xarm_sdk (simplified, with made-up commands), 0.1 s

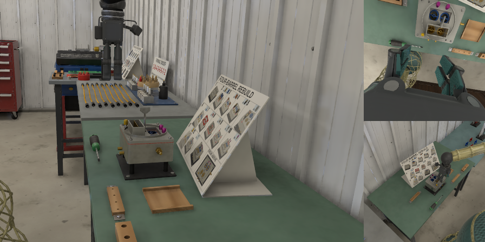R 582 82 279, 0 -1 -100, 42 -91 0, 70. Base. Camera 1010 -857 413, -21 94 -26, 97 24 6
arm.set_servo_cartesian([581.7, 81.9, 279.2, 179.8, 0.3, 24.7])
arm.set_gripper_position(531)
base.move(0.0, 0.0, 0.0)

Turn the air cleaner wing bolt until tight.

finish()
